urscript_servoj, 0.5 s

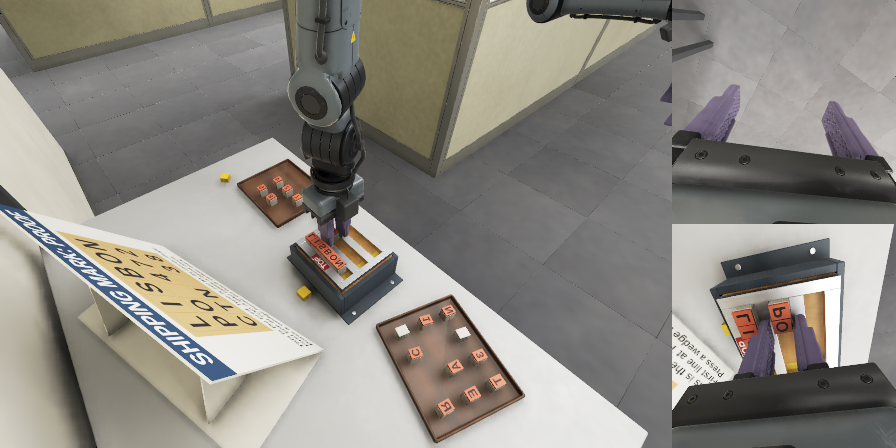R joints -14 109 -78 114 3 -5 114, 49 -574 91, 0 0 -100, 35 94 0, 26. L joints 35 -16 -35 72 23 -111 15, 531 -57 217, 0 0 -100, 0 100 0, 94. Torso joints 580. Camera 257 -915 561, -34 57 -74, 87 50 -2
servoj([-0.2528, 1.9078, -1.3657, 1.9892, 0.0548, -0.0883, 1.9881]) # right
rq_move(185) # right
servoj([0.6095, -0.2789, -0.6053, 1.2566, 0.4055, -1.9333, 0.2647]) # left
rq_move(0) # left
set_torso([0.580])

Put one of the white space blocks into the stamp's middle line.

servoj([-0.2359, 1.9798, -1.1819, 1.9347, -0.1229, 0.0394, 2.1913]) # right
rq_move(162) # right
servoj([0.6087, -0.2781, -0.6053, 1.2570, 0.4054, -1.9328, 0.2643]) # left
